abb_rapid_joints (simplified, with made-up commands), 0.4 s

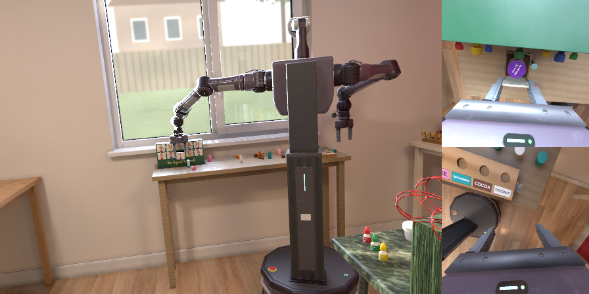R joints 95 51 -116 109 -67 -5 102, 428 -226 121, 0 0 -100, 71 -71 0, 90. L joints 78 98 -116 52 -59 24 74, 167 766 98, 0 0 -100, 39 -92 0, 51. Torso joints 767. Base. Camera -1686 -47 481, 94 28 -17, 27 -96 -7
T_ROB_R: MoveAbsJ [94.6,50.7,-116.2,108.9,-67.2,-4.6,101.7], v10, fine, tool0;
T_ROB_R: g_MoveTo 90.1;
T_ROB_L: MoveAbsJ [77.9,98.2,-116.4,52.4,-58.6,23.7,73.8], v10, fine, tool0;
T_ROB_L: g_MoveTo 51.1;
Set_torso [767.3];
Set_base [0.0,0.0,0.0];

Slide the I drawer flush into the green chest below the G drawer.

T_ROB_R: MoveAbsJ [94.6,50.6,-116.2,108.8,-67.2,-4.5,101.7], v10, fine, tool0;
T_ROB_L: MoveAbsJ [77.2,95.0,-117.2,48.9,-58.3,25.9,75.0], v40, fine, tool0;
T_ROB_L: g_MoveTo 43.3;
